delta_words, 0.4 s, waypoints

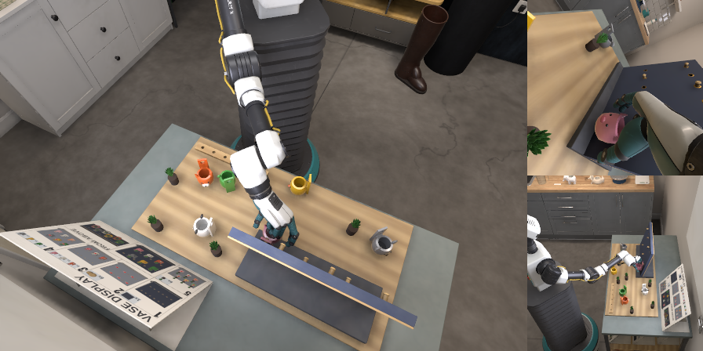R 21 809 290, -18 92 -36, 89 -1 -46, 87, tips 15 -4 125, 24 97 125, 6 98 125, -10 41 64, -21 40 58. Base. Camera 914, -1 86 50, 100 1 0

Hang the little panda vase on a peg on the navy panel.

R right 11 up 19 away 39 tipaway 1 cw 2 tipright 2 open 1t501499500i500499500m500500500r500499502l500499501
